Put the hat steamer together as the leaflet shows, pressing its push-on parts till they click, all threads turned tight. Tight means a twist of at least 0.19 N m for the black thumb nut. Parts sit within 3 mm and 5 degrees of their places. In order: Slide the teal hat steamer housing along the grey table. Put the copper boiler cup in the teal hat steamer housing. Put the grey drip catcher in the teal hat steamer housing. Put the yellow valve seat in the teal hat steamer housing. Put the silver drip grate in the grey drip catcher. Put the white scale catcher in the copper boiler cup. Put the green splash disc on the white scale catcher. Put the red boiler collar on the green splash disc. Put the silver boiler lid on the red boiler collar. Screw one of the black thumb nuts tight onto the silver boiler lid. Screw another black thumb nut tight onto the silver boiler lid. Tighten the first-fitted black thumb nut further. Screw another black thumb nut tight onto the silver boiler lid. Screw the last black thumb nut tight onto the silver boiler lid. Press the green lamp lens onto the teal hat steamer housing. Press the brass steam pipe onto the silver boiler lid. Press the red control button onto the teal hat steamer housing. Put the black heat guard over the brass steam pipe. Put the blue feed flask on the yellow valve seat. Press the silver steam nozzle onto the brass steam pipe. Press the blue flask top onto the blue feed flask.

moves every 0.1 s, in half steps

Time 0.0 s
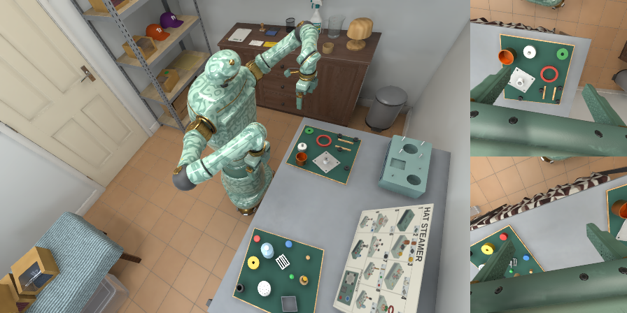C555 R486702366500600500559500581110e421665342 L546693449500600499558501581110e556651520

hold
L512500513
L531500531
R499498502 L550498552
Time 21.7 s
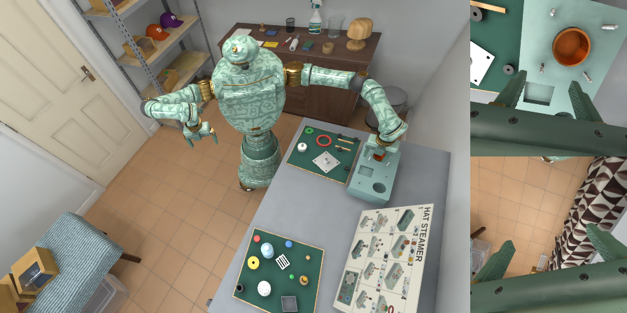C555 R422702407500600500600500503110e363665445 L615741387500600499585500447065e610689459

L475506486
hold
L499500502
hold
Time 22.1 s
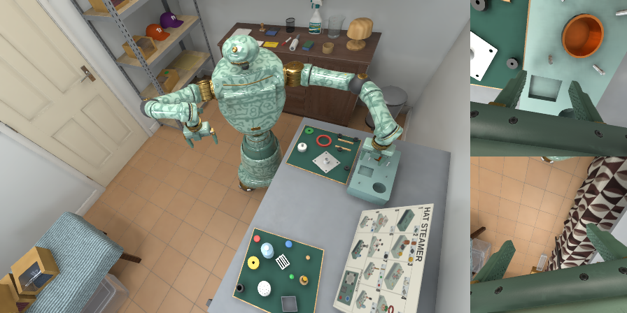C555 R422702407500600500600500503110e363665445 L612742385500600499585500447065e609689457

hold
B501500499
B502499499
B504498500
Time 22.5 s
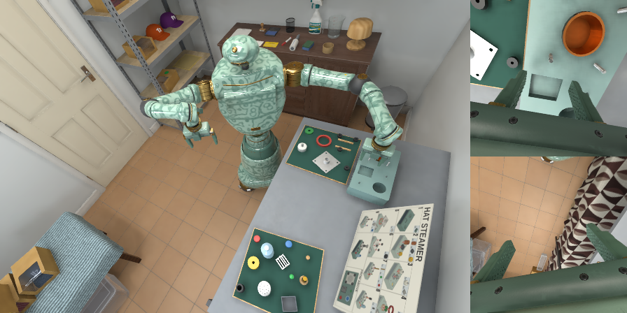C555 R421702407500600500600500502110e363665444 L612742384499600499585500447065e609689457

B506497500
B507496500
B509494499
B511494499
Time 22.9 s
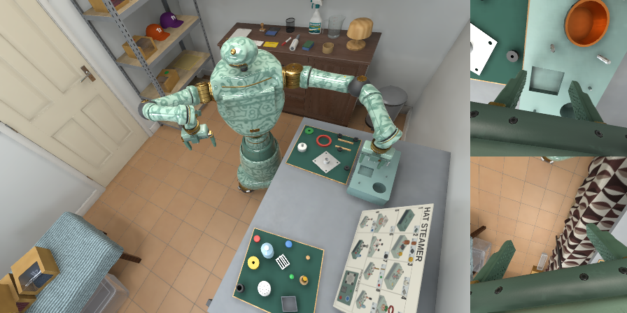C555 R419702403500600500600500502110e361665441 L610742380499600499585500447065e607689453

B512493499
B513492500
B515492500
B516491499
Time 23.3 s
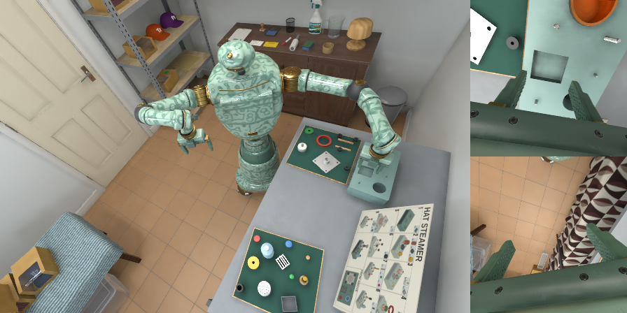C555 R416702397500600500600500502110e358665435 L606742374499600499585500447065e604689447

B517490499
B519489499
B520488499
B521488499
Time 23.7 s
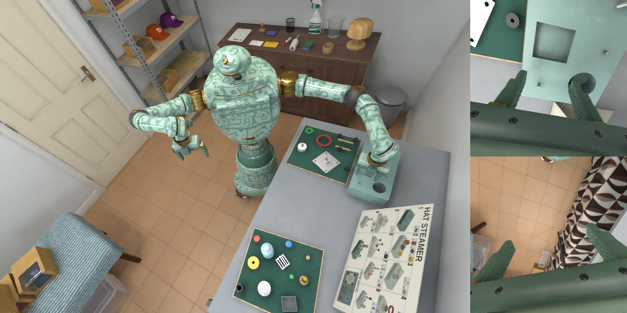C555 R411702389500600500600500502110e353665428 L601742365499600499585500447065e599689438

B522488499
B523487498
B524486498
B525485499
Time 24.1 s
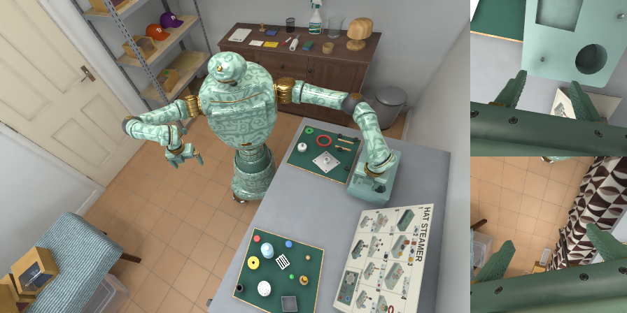C555 R405702378500600500600500501110e347665418 L595742354499600499584500446065e593689428

B526485499
B527485498
B527485498
B527484499
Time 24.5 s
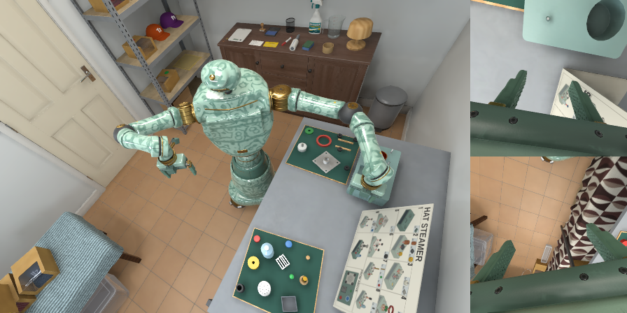C555 R398702367500600500600500501110e340665407 L588742341499600499584500446065e587689415

B528484499
B528484498
B528484498
B528484499
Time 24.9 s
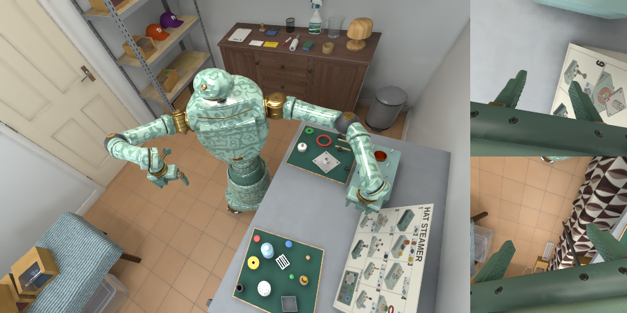C555 R390702354500600500600500500110e333665395 L580742328499600499584500445065e579689402

B529484499
B529484498
B528484498
B527484498
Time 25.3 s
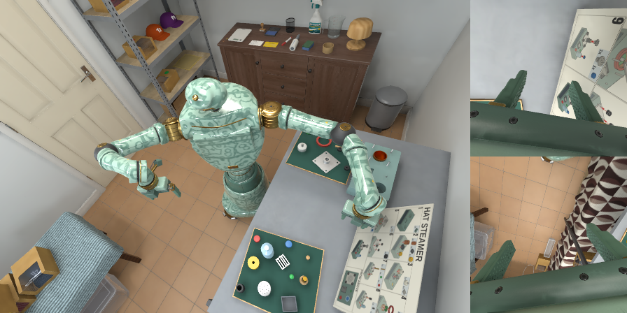C555 R383702342500600500600500500110e326665383 L573742315499600499584500445065e572689389

B527484499
B527484499
B526485499
B526485498
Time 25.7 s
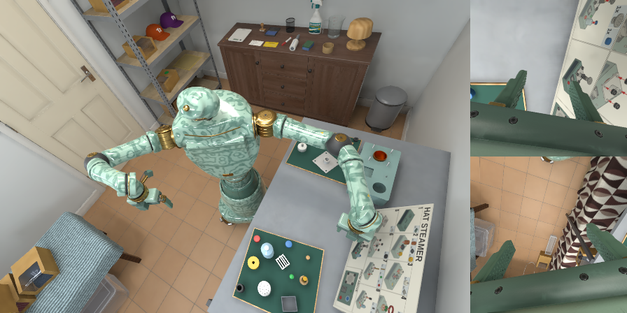C555 R376702331500600500600500500110e319665371 L565742303499600499583500445065e565689377

B525486498
B524486499
B523487499
B522488499
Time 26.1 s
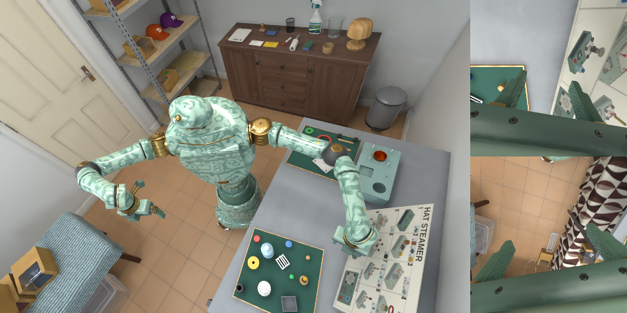C555 R369702320500600500600500499110e313665361 L559742291499600499583500444065e559689365

B521488499
B520488499
B519489499
B517490499
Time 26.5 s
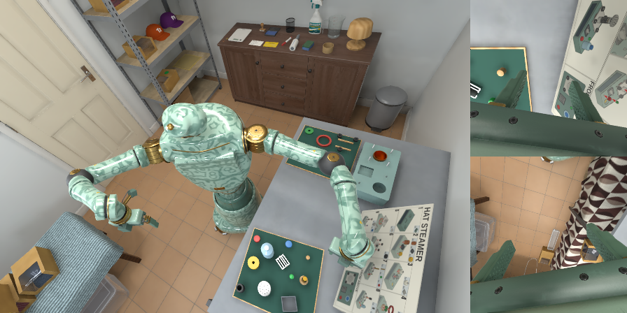C555 R364702312500600500600500499110e307665353 L553742282500600499583500444065e554689356

B516491499
B514492499
B513493499
B512493499
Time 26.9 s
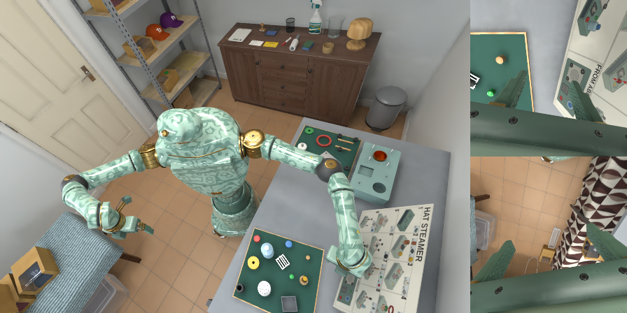C555 R360702306500600500600500498110e303665347 L550742276499600499583500444065e550689349

B510494499
B508495500
B507496500
B506497500
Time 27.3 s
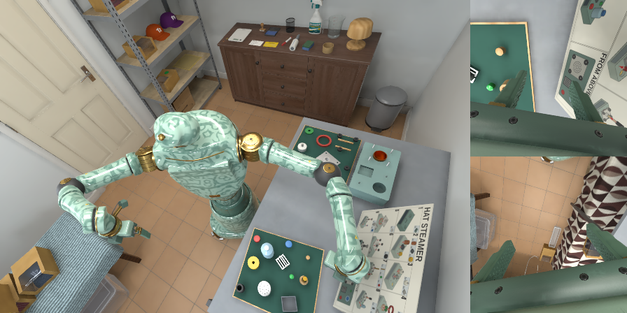C555 R358702303500600500600500498110e301665343 L547742272499600499583500444065e547689345

B504498500
hold
hold
hold
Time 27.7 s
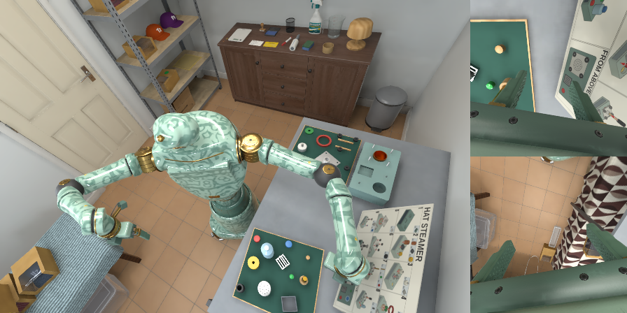C555 R358702302500600500600500498110e301665342 L547742272499600499583500444065e547689344

hold
hold
L482494491500510500500
L463490484500520500503
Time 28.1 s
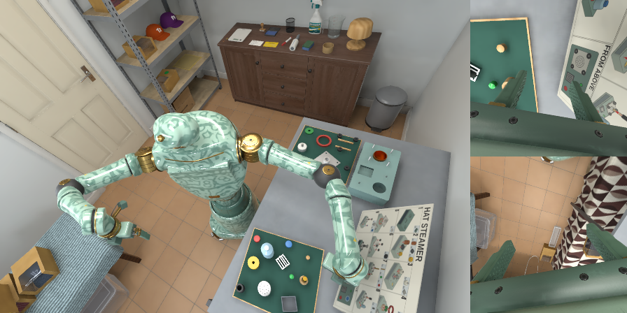C555 R358702302500600500600500498110e301665342 L544742270499600499580500440066e546689343

L451488477500528500500
L446488472500532500500
L444488472500534500500
L446490472500534500500
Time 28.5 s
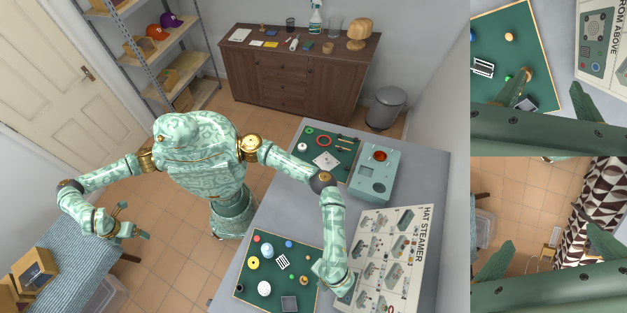C555 R358702302500600500600500498110e301665342 L533739264499600500563500422068e542689337

L447492475498534499500
L446494474498536499500
L437498469500534500500
L427502463500534500500
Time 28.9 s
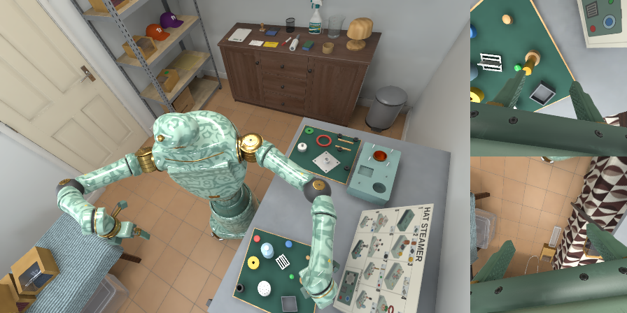C555 R358702302500600500600500498110e301665342 L520739258500600499540500408068e535689330

L427508463500534500500
L431514467499534502500
L435518468497534501500
L441520470498534499500
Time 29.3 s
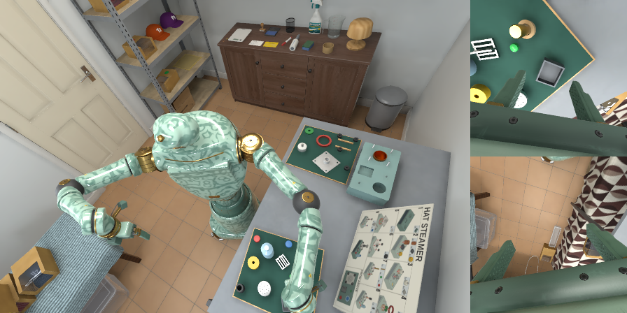C555 R358702302500600500600500498110e301665342 L505742250499600499515499401068e524691321

L451526477500528500500
L463530484500522500500
L480536490498512499500
L493538497
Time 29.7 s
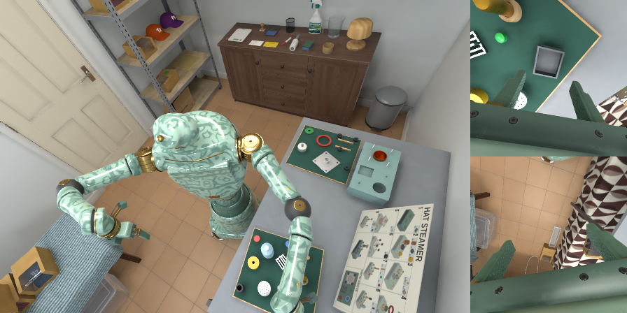C555 R358702302500600500600500498110e301665342 L498750246500600499501499400068e517695316

L498522499
hold
hold
hold
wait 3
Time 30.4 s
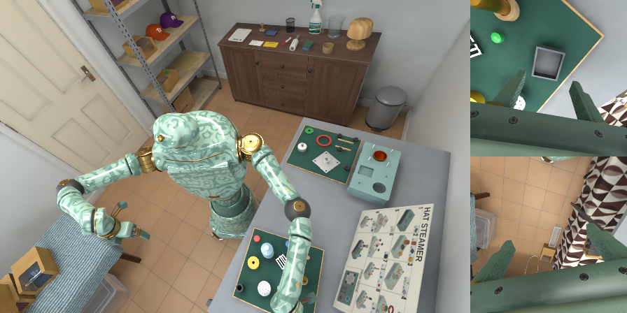C555 R358702302500600500600500498110e301665342 L498751246500600499501499400068e516697316

L501500503
hold
hold
hold
L507520503
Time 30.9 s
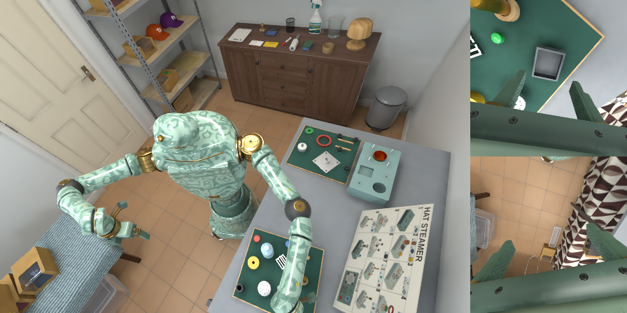C555 R358702302500600500600500498110e301665342 L498752246500600499501499400068e517697317

L513542505500500500497e507514505
L512548507
L509542506
L503528503
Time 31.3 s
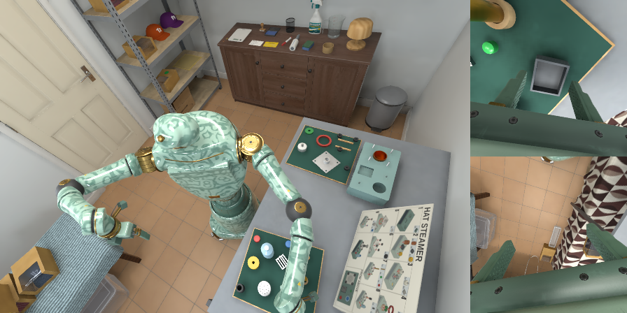C555 R358702302500600500600500498110e301665342 L501761247500600499501499400065e518701318

L499514502
L500504500
L500500500500498500500
hold
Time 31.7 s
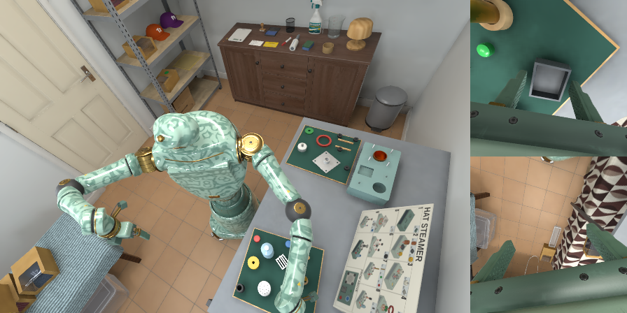C555 R358702302500600500600500498110e301665342 L501763247500600499502499400065e517702318

L500498500500500500480
hold
L499500502
hold
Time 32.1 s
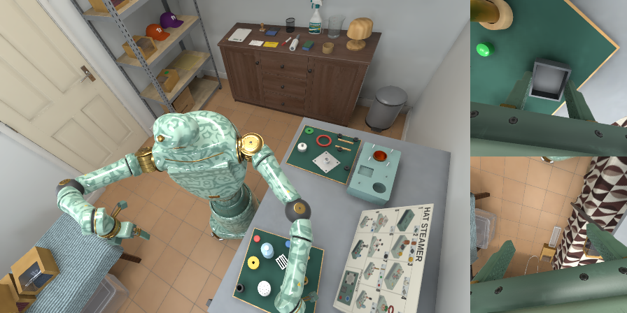C555 R358702302500600500600500498110e301665342 L501763247500600499502499400049e517702318

hold
L500500500500500500495
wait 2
L502478501
L502452501
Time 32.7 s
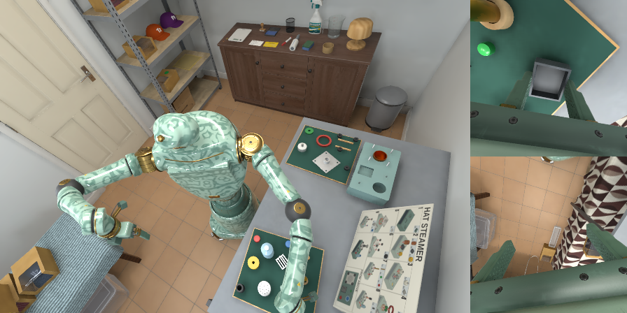C555 R358702302500600500600500498110e301665342 L501762247500600499502499400049e517701318

L505424504
L509410510
L521408517
L535418527
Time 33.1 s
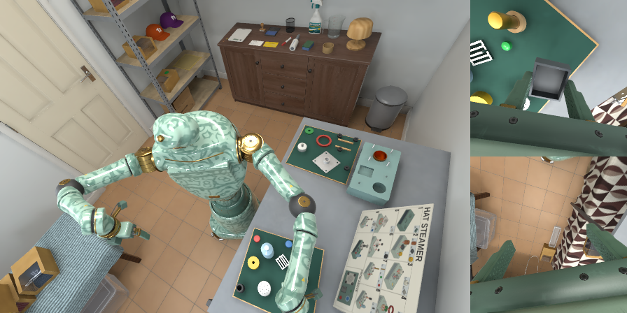C555 R358702302500600500600500498110e301665342 L503744249500600499502499400049e522693319

L552438538
L565460547
L575480555
L580496559502500501500
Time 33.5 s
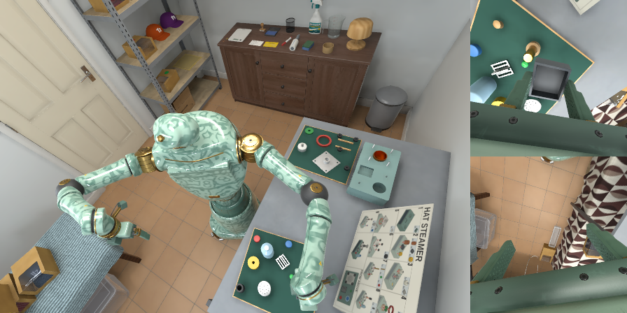C555 R358702302500600500600500498110e301665342 L516734258500600499502499400049e534689329

L580512559
L580524559e554506566
L576534558
L571542554
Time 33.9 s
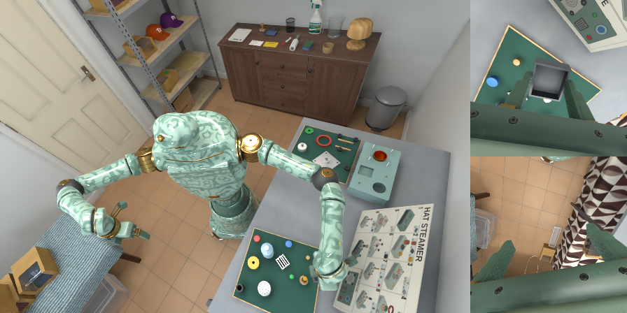C555 R358702302500600500600500498110e301665342 L533739271499600499502499400049e546691342

L557556542
L540564529
L521560517
L507548509
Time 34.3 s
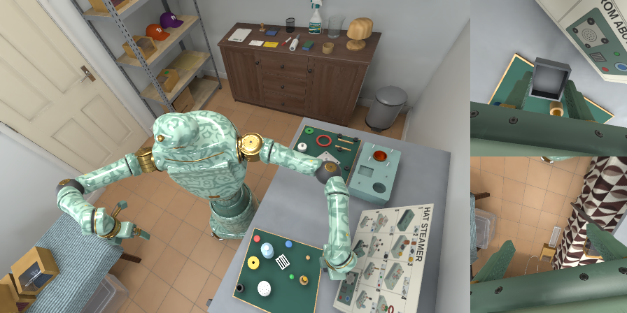C555 R358702302500600500600500498110e300665342 L543752278499600500502500400049e550695350

L501526503
hold
hold
L499498502
B500500501
